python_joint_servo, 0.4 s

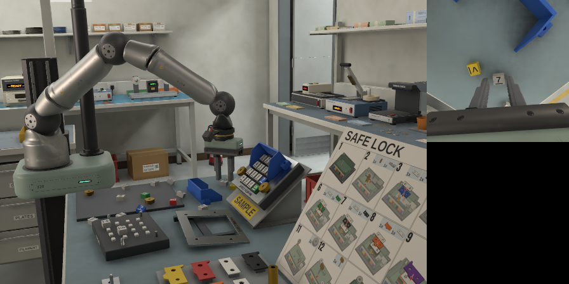R joints -50 49 13 77 -11 55 108, 375 527 29, 0 1 -100, -68 -73 0, 30. Torso joints 500. Base. Camera 1634 119 428, -94 28 -21, 29 96 -3
arm.servo_j([-0.868, 0.848, 0.224, 1.345, -0.200, 0.967, 1.885])
arm.gripper.move(0.030)
torso.move(0.500)
base.move(0.000, 0.000, 0.000)

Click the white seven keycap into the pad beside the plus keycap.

arm.servo_j([-0.868, 0.854, 0.221, 1.358, -0.201, 0.948, 1.886])
arm.gripper.move(0.031)
